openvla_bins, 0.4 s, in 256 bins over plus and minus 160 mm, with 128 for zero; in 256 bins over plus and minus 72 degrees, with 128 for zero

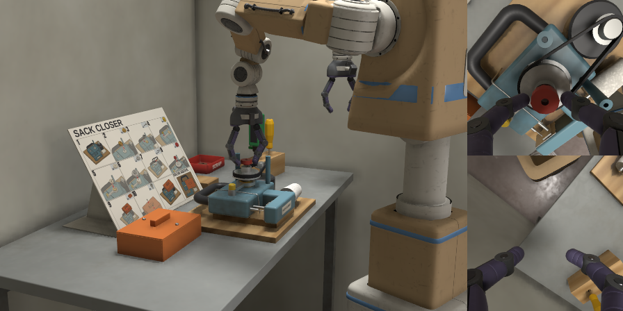R 331 -149 1795, 0 97 23, -98 5 -21, 47, tips 0 -32 146, 0 32 147. L 35 12 1575, 0 97 23, 92 -9 39, 35, tips 0 26 146, 0 -25 147. Base. Camera 512, 0 -97 -23

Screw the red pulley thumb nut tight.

128 128 128 128 128 128 96 128 128 128 128 128 128 128 128 128 128 47 109 71 128 128 128 128 128 128 128 128 128
